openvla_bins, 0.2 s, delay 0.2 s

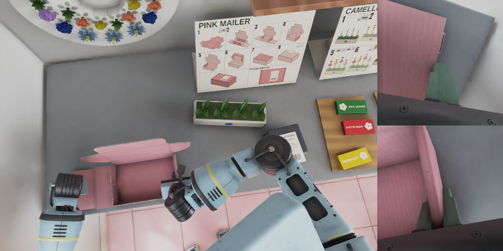R -44 186 972, -9 -25 96, 99 -14 5, 9. L -432 240 941, -39 31 87, -91 3 -42, 0. Base. Camera 1015, 0 -27 -96

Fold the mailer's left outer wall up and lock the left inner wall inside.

128 128 128 128 128 128 16 124 131 136 132 153 121 0 128 128 128
